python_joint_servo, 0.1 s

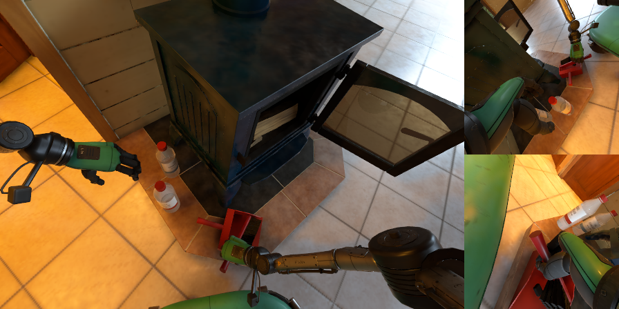R joints 56 28 -110 63 -67 -16 111, 339 -85 147, 6 -3 -100, 47 88 1, 0, tips 14 39 122, 18 47 123, 6 46 60, -10 43 56, -22 42 51. L joints 64 57 -55 93 97 -59 -69, 542 208 456, 0 0 -100, -9 100 0, 70, tips 15 -4 124, 21 -89 125, 4 -89 125, -12 -90 122, -26 -88 109. Torso joints 13. Camera 295 -15 979, 48 -14 -87, -15 -99 8
right.servo_j([0.971, 0.480, -1.925, 1.107, -1.162, -0.277, 1.945])
right.gripper.move(0.000)
right.move_thumb(0.014, 0.039, 0.122)
right.move_index(0.018, 0.047, 0.123)
right.move_middle(0.006, 0.046, 0.060)
right.move_ring(-0.010, 0.043, 0.056)
right.move_little(-0.022, 0.042, 0.051)
left.servo_j([1.111, 0.988, -0.966, 1.619, 1.688, -1.023, -1.197])
left.gripper.move(0.070)
left.move_thumb(0.015, -0.004, 0.124)
left.move_index(0.021, -0.089, 0.125)
left.move_middle(0.004, -0.089, 0.125)
left.move_ring(-0.012, -0.090, 0.122)
left.move_little(-0.026, -0.088, 0.109)
torso.move(0.013)

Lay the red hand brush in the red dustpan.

right.servo_j([0.962, 0.477, -1.939, 1.106, -1.164, -0.290, 1.943])
right.move_thumb(0.020, 0.071, 0.106)
right.move_index(0.023, 0.020, 0.105)
right.move_middle(0.006, 0.045, 0.063)
left.servo_j([1.115, 0.991, -0.964, 1.624, 1.688, -1.026, -1.192])
left.move_ring(-0.012, -0.089, 0.121)
left.move_little(-0.027, -0.092, 0.108)
torso.move(0.012)
